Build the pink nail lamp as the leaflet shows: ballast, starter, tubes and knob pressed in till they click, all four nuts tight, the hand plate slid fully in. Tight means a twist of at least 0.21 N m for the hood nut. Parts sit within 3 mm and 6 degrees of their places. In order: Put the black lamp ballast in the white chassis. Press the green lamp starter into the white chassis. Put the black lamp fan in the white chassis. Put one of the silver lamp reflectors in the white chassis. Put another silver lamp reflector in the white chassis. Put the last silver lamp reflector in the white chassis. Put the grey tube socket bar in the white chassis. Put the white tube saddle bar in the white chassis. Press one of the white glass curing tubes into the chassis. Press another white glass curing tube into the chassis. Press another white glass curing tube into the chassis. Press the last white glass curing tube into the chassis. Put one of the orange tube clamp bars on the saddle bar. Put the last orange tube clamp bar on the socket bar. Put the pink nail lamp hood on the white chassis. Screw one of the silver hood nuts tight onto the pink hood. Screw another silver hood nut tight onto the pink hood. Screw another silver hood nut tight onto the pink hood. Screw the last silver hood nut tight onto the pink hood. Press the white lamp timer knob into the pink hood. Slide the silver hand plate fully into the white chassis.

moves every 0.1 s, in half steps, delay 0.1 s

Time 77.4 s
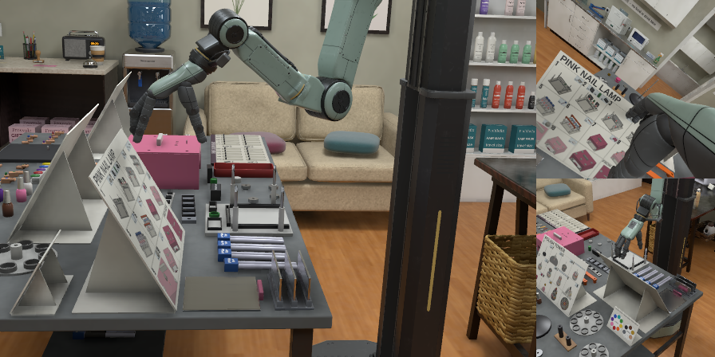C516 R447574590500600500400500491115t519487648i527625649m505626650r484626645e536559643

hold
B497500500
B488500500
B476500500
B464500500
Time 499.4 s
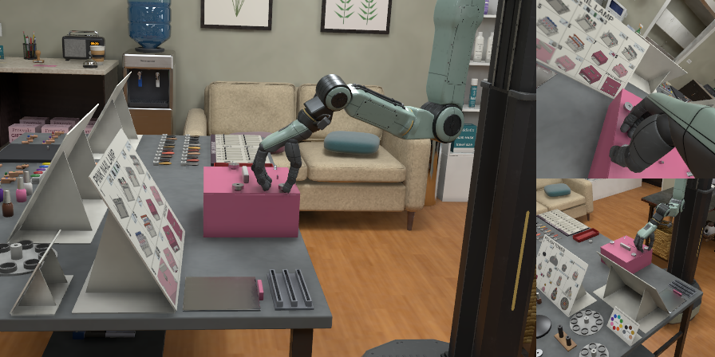C516 R506610627500600500401500516029t528534648i527582650m505582650r484583645e611574664

R484504502t493495501
R483504506t493492501i501502501m500502500
R485504511t493492501i501503501
R490504515t492495500
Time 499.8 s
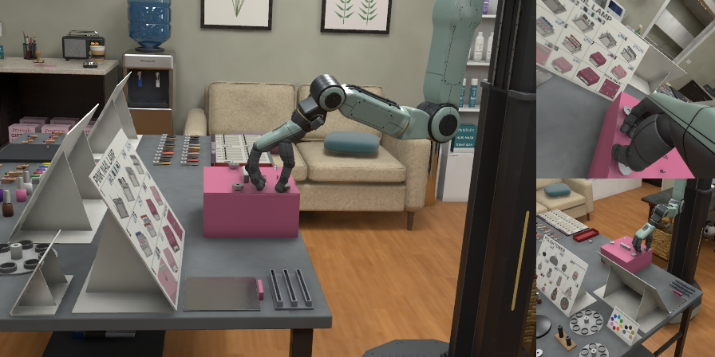C516 R503610627500600499401500517029t526534648i527581650m505582650r484583645e609574662

R494504520t491496500
R498504522t490496500m500499500
R502506522t490494501
R506506523t488493501
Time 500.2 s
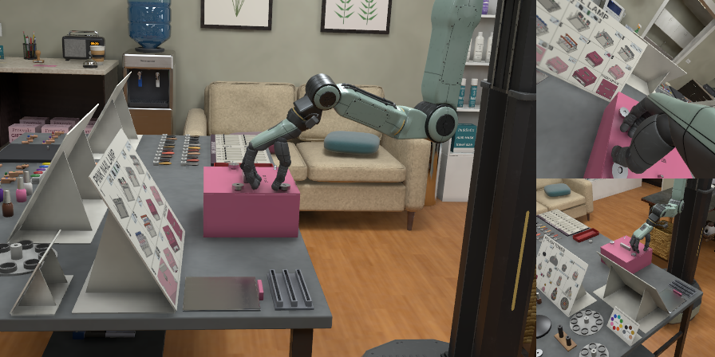C516 R500610630500600499401500517031t525533648i528583650m505583650r484583645e608574662

R512506523t487492501i499500500
R516506520t490489501i499499500
R519506514t495488501
R519506510t500490501
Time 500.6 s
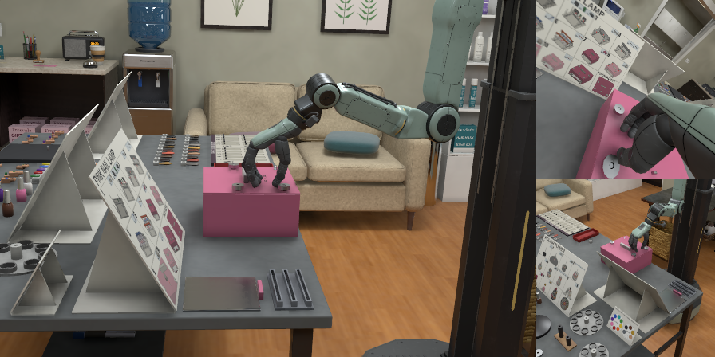C516 R501610634500600499401500517031t512532648i527584650m505582650r484583645e610574663

R518506506t503493501
R518506502t505496501i500498499
R518506498t506498501
R519506494t507498501
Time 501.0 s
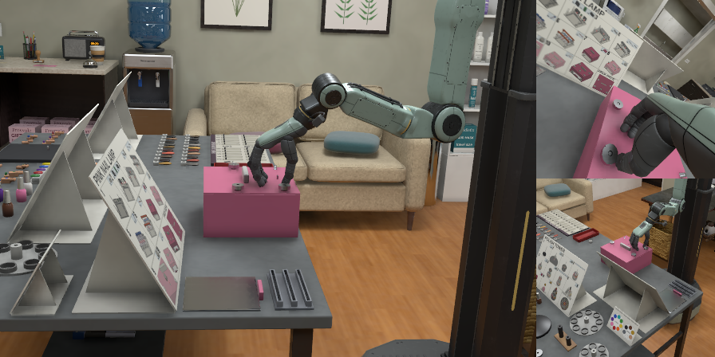C516 R505610635499600500401500517038t513526649i527583650m505582650r484583645e613574665

R517506490t507499501i500501500
R513506487t507499500
R512506483t509498501
R508506479t511497501
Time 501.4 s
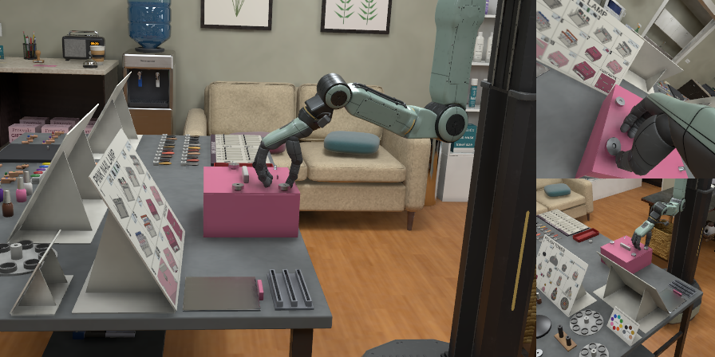C516 R508610634500600500401500517033t513529648i527582650m505582650r484583645e615574666

R502506478t511499501
R496506480t510501500
R492506479t511503500
R490506483t508506500
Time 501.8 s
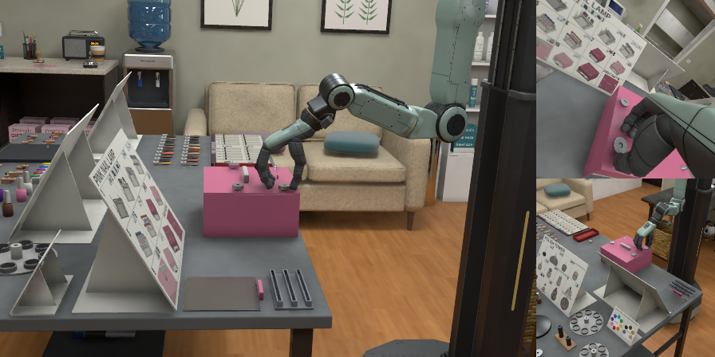C516 R509610630500600500401500516040t520523649i527583650m505582650r484583645e614574665

R487506487t506508500
R483506490
R482506496t501508499
R484506500t499507499
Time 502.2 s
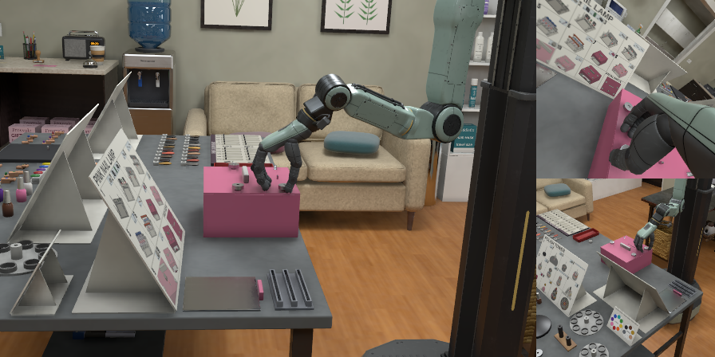C516 R506610627500600500401500516037t525526649i527583650m505582650r484583645e611574664

R482506502t498508499
R483506508t496507499
R487504511t496505499
R488504515t494504499
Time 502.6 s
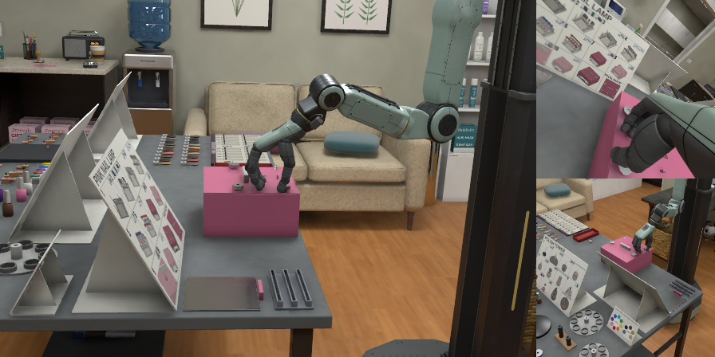C516 R502610627500600499401501517032t526531649i527583650m505582650r484583645e608574662

R490504517t493503499
R496504520t493498500i500501501
R500504520t494496500m500501500
R504504520t494494501
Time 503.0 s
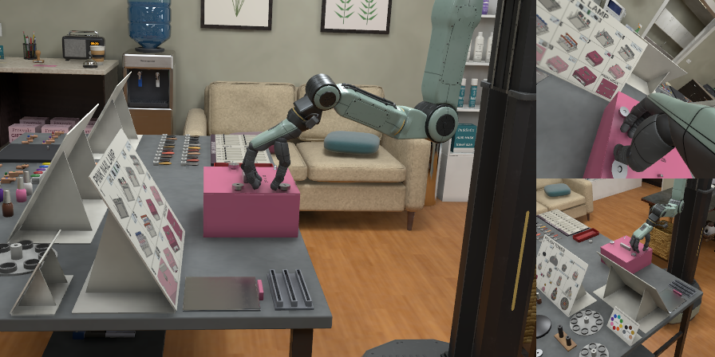C516 R500610630500600499401500517026t522537647i527582650m505582650r484583645e608574662

R508506519t496492501
R513506515t498491501
R517506512t498490502
R519506510t499488502
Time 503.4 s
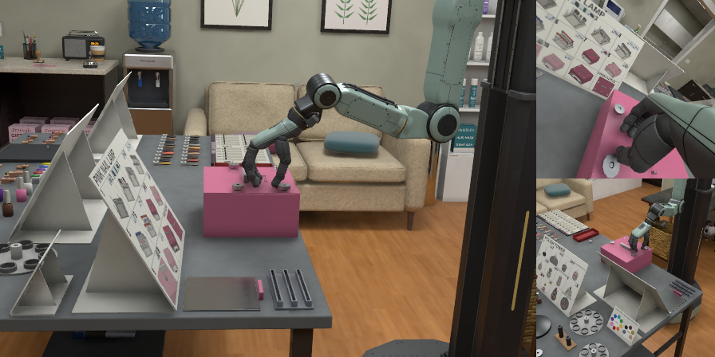C516 R501610634499600499401499517027t517537647i527583650m505583650r484583645e610574663

R522506506t502489502
R520506500t504490502
R520506496t505490502i501499500
R519506492t506495501
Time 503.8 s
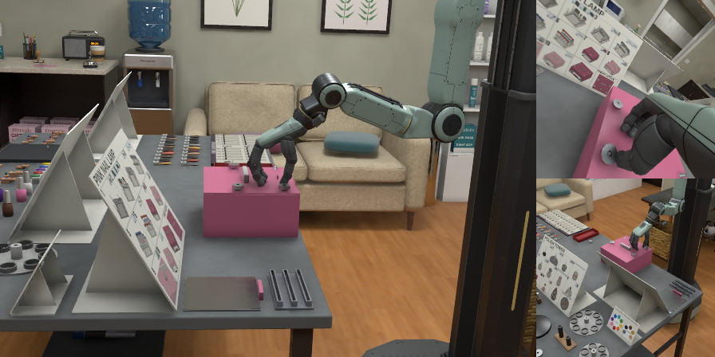C516 R505610635499600499401499517037t514527649i527584650m505583649r484583645e614574665

R517506490t506498500
R513506485t507500500i500498499
R510506483t508501500
R506506482t507502500
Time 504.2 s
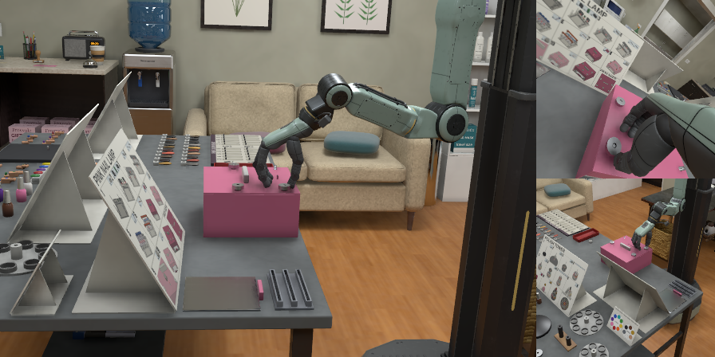C516 R508610634500600500401500516039t516524649i528582650m505583649r484583645e616574666

R502506480t509502500i499501500
Rt511501501
Rt512504500
hold
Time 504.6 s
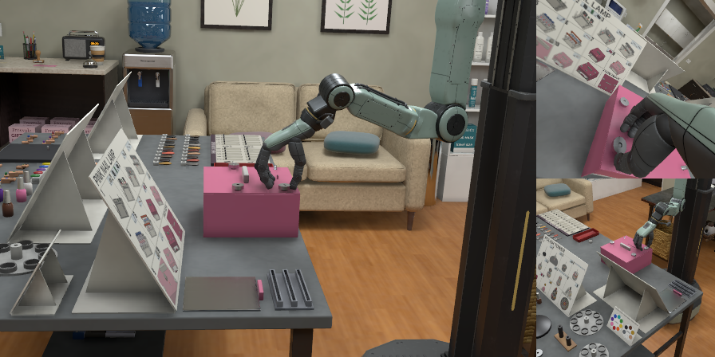C516 R509610631500600500401500516039t516524649i527582650m505583649r484583645e615574665

R498506496t508508499
hold
R495506491t503509499
R491506485t502510499
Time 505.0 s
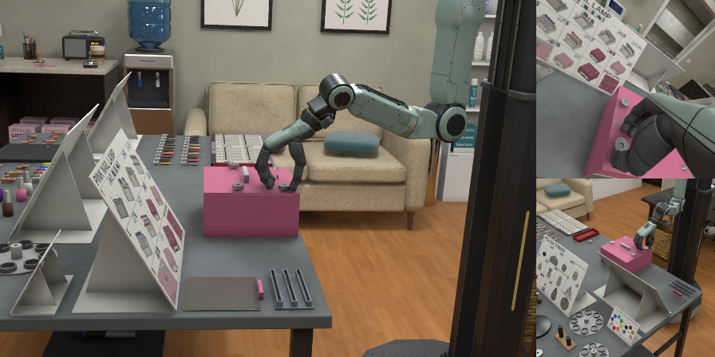C516 R509610630500600500401500516039t524525649i527583650m505583649r484583645e615574665

R487506485t501510499
R483506486t502511499
R481506490t504513499
R478506494t504516499
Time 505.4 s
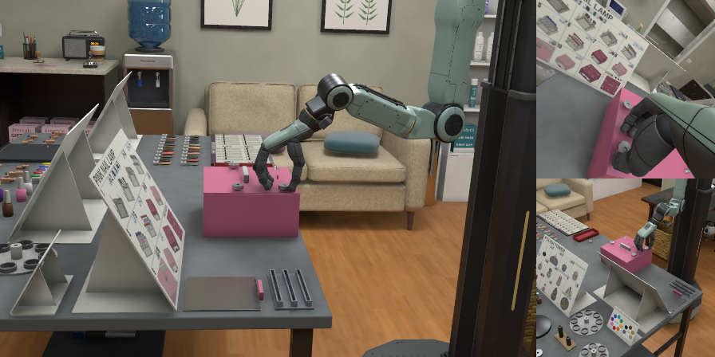C516 R508610628501600500401501516041t520523649i527583650m505583649r484583645e612574664

R480506500
R480506504t499513498
R481506510t497511497
R485506513t496505498
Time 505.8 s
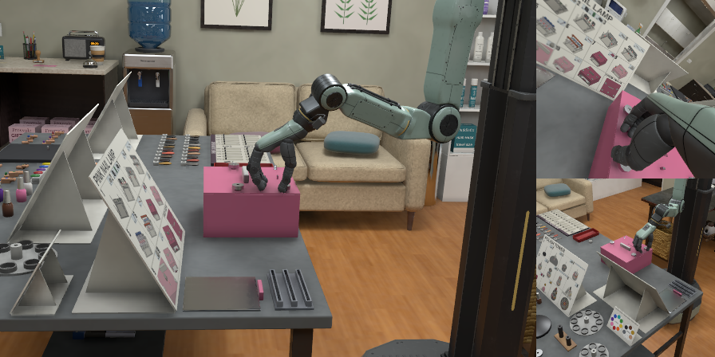C516 R504610627500600499401501517029t524535649i527583650m505583649r484583645e609574663

R489504513t495500500
R493504513t497493501i500503501
R496504518t499491501
R498504520t499489501
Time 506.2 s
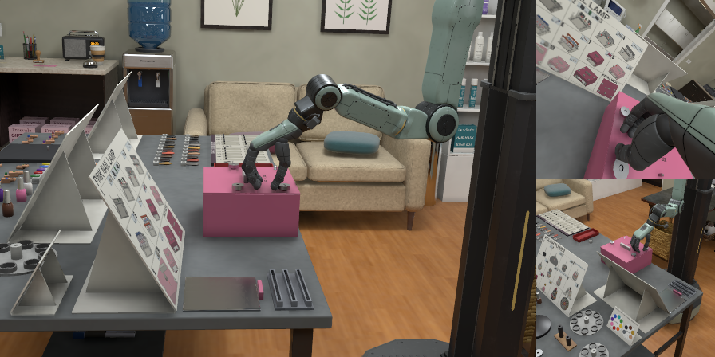C516 R501611629500600499401500517024t521539647i527581649m505583649r484583645e608574662

R504504520t496489501i500502501
R510504519t496489502
R515506515t496488502
R519506512t496487502
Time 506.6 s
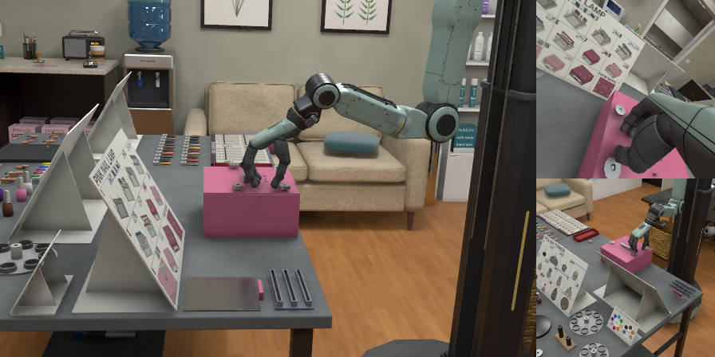C516 R500610633499600499401500517029t521535647i527584650m505583649r484583645e609574663

R521506510t496485502i500499499
R523508508t495482502
R526506503t499482502
R524504496t503485502
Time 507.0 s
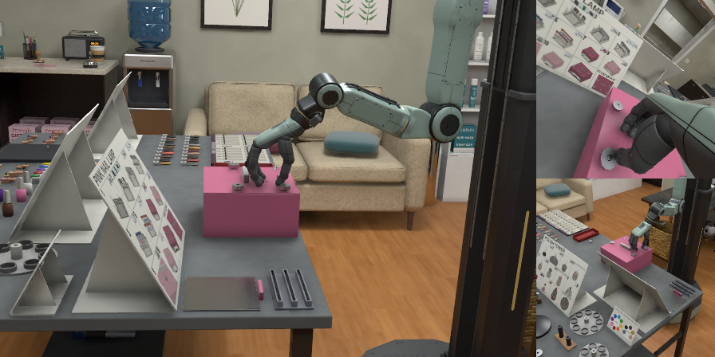C516 R503610635500600500401500517031t515532648i527583650m505583649r484583645e612574664

R519506492t504491501
R513506489t504496501
R511506487t505499500
R511506487t505502500
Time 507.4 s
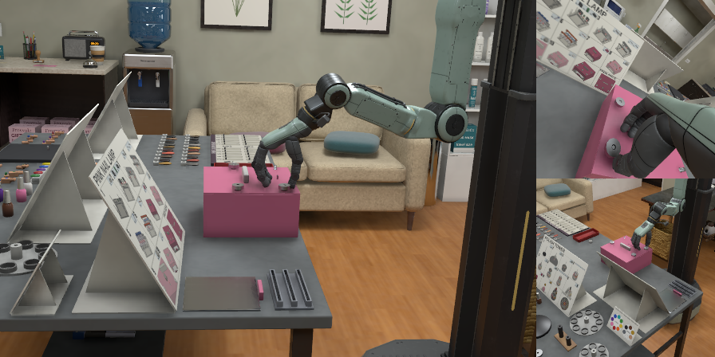C516 R507610634500600500401500517043t516520649i527583650m505583649r484583645e615574665

R508506485t506503500
R506506480t507503501
R512506483t506504501
R519508490500496500500t507505500
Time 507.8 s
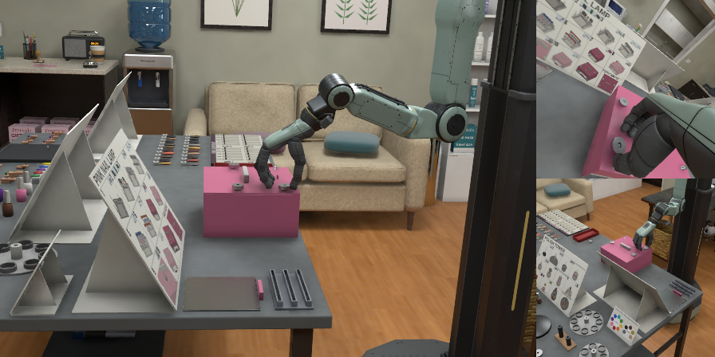C516 R509610631500600500401500516041t517523649i527583650m505583649r484583645e615574665

R515508495500476500500t506504500
R506508499500454500500t505501500
R502508500500446502500
R502508500500446502500t500499501
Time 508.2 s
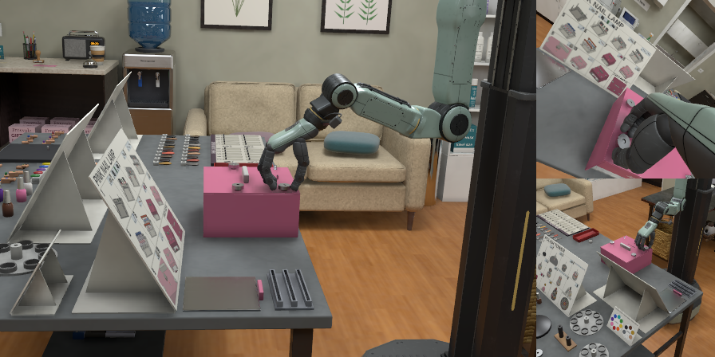C516 R511610630500600500400500498033t524531649i527583650m505583649r484583645e618574667

R502508502500446500500t497498501
R502508504500446500500t494499501m500499501r500499500
R502508504500444500500t493502500i500496500m500496500r500495500
R500508504500446500500t494499500i500493500m500495500
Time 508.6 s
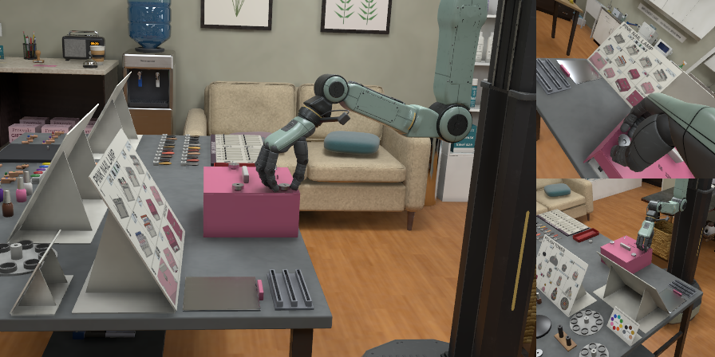C516 R512610629500600500409500458031t526533649i527583650m505583650r484583645e618574666

R498508502500466502500t495498500i500496500m500495500r500495500
R498508502500490502500i500496500m500495500r500495500
R500508502500514500500t496499500i500501500m500500499r500495500
R500508502500530500500t497510498i500495499m500499499
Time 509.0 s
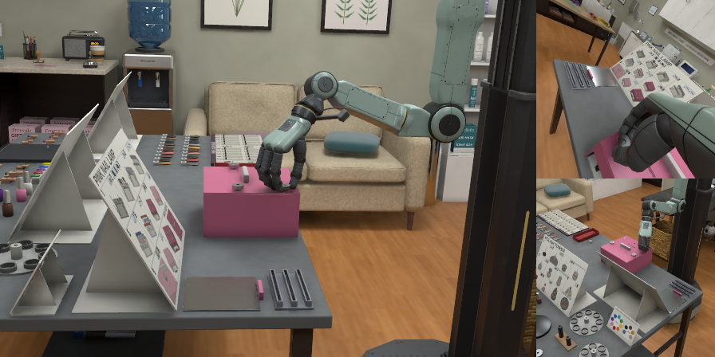C516 R512610629500600499423500436024t524533648i527577650m505577650r484577645e614574665

R500508502500536502500t499522494i500490497m500496498
R500508502500538502500t502530490i500485495m500493498
R498508502502538502500t504527491i499485495
R496506500502538500500t506528490i499482494m500493498r500498500
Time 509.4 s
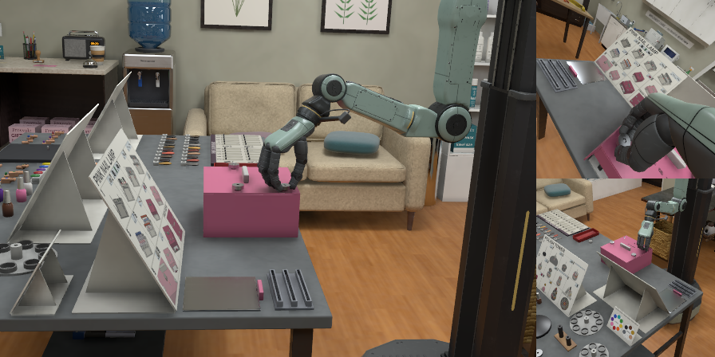C516 R512611629500600499409500458020t519537648i528576649m505575649r484573645e618574666

R496506502500538500500
R496506502500538502500t508527491i498483495
R496506502500538502500t509526491i498485495m501495498
R496506502500538500500t510525492i498486495
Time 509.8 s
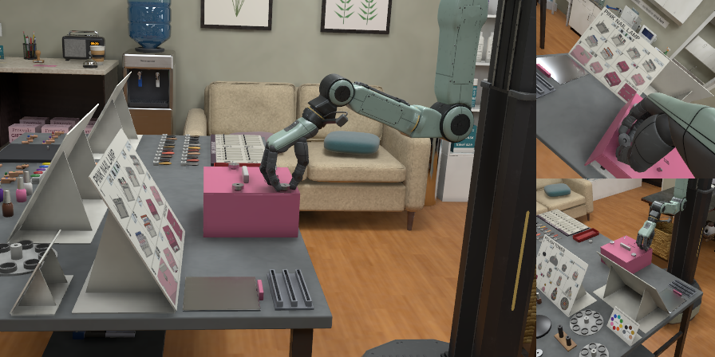C516 R512611629500600499401500485019t517536648i529575649m505574649r484571645e619574667

R496508502502540500500t510523493i498487496m501496499
R496506502502536500500t511521493i498488496
R496506500500522500500t512521494m500497499
R496506500500510500500t513520494i499489497
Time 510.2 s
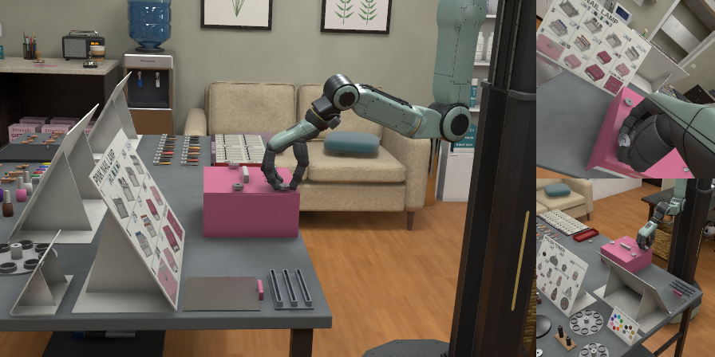C516 R512610630500600500401500513019t517536648i527575649m505574649r484571645e617574666

Rt513520494
Rt513519494
Ri499490497
hold
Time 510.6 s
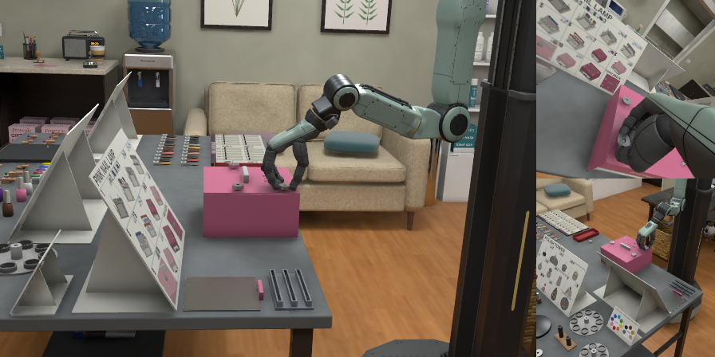C516 R512610630500600500401500516020t518535648i527575650m505574649r484571645e617574666

Rt512521494i499489497
Rt512522493i500488496
hold
Rt511521494
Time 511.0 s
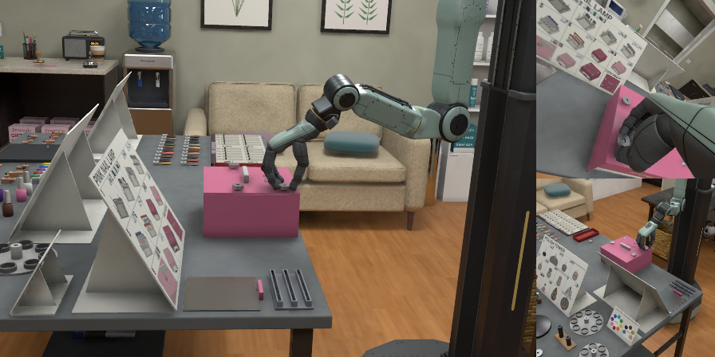C516 R512610630500600500401500516020t520535648i527576650m505573649r484571645e617574666

Rt505510498i499494499m500499500
Rt499500500i499500500m500501500
Rt500499500i499501500r500501500
Ri500501500m500501500
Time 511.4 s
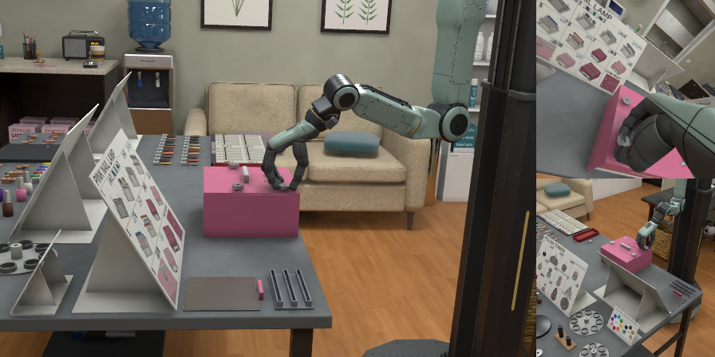C516 R511610630500600499401500516021t519534648i527576650m505573649r484571645e617574666

Rt501500500i500502500m500502500r500502500
R500508500t501499500i500503500m500502500r500502500
Rt502498500i500504500m500503500r500503500
Rt502497500i500504500
hold
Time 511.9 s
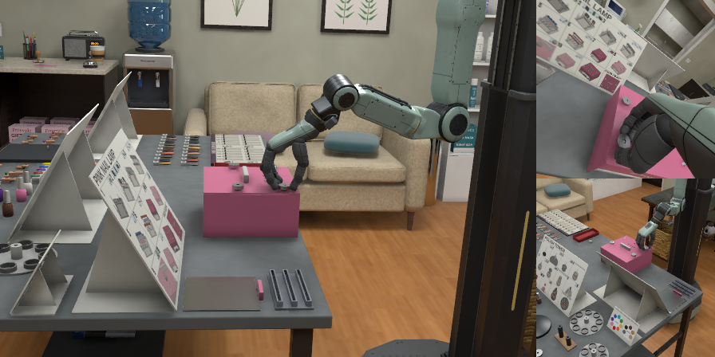C516 R511611630500600499401500517025t518533648i527578649m505576649r484574645e616574666

Ri500503501
R502506500500484500500t503497501i500503501
R502506500500460500500
R502508500502446500500
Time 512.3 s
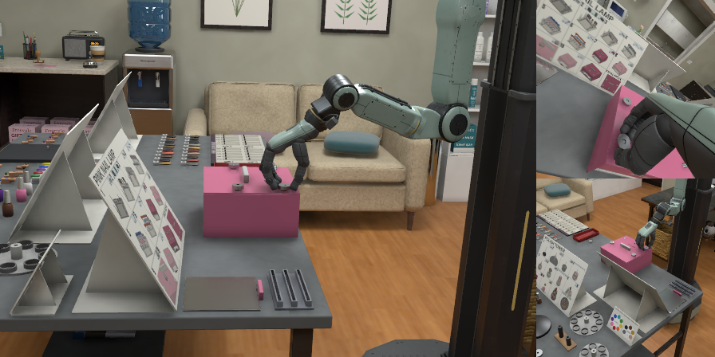C516 R511611630500600499401500512028t520531648i527580649m505577649r484575645e617574666

R502508500502442500500t500498501i501503501m500501501
R502508502500444500500t498503500i501497500m500498501r500498500
R502508502500444500500t497505500i501495500m500496501
R502508502500458500500i500494500m500495500
